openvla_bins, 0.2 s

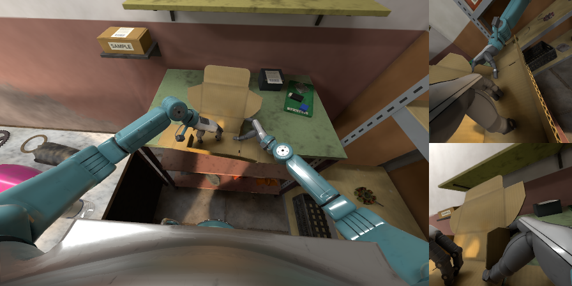R 103 -66 651, -84 -2 54, 21 -93 29, 80, tips 14 0 124, 21 95 126, 4 95 125. L -23 -16 631, 0 53 85, -97 19 -12, 57, tips 16 -12 125, 21 -84 126, 4 -84 126. Base. Head 4 57. Camera 1339, 0 -54 -84

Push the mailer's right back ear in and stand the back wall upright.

128 128 128 128 128 128 221 128 128 128 128 128 128 128 128 128 128 128 128 128 128 128 155 128 128 128 129 129 128 128 128 128 128 128 128 128 128
